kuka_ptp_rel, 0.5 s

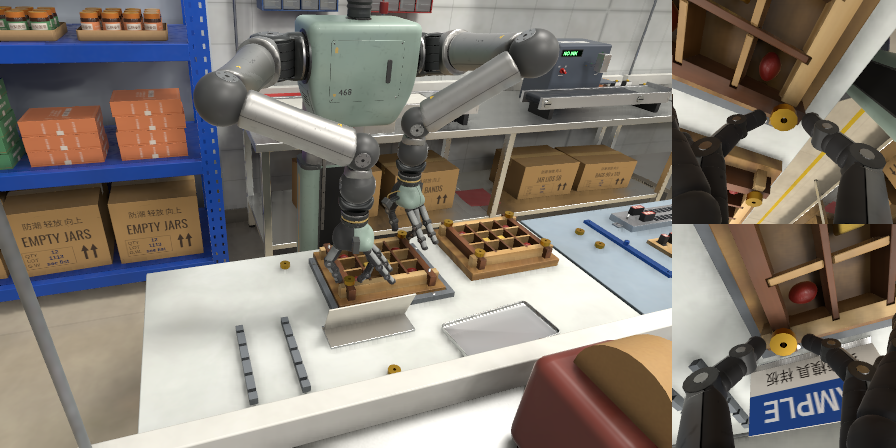R joints 89 31 -109 109 -72 -8 90, 461 -137 77, 1 -1 -100, 24 97 -1, 33, tips 0 -27 145, 23 96 134, 0 25 147, -23 95 136. L joints 104 9 -129 132 -54 -11 -134, 300 73 79, -2 1 -100, -93 -38 1, 33, tips 0 26 145, 23 -98 133, 0 -25 147, -23 -96 135. Torso joints 782. Base. Camera 1252 -459 713, -81 29 -50, 31 95 4

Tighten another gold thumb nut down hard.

R: PTP_REL {A1 3.91, A2 -0.95, A3 -5.54, A4 0.90, A5 4.91, A6 1.81, A7 -47.45}
R: GRIP(33.6)
R: SET_index({index_x 0.0, index_y 2.5, index_z -1.7})
R: SET_ring({ring_x 0.0, ring_y 2.8, ring_z -1.8})
L: PTP_REL {A1 -3.65, A2 3.91, A3 3.45, A4 -1.04, A5 -3.81, A6 0.85, A7 59.40}
L: GRIP(33.8)
L: SET_index({index_x 0.0, index_y -0.9, index_z -0.9})
L: SET_ring({ring_x 0.0, ring_y -2.3, ring_z -1.9})
SET_torso({t1 1.4})
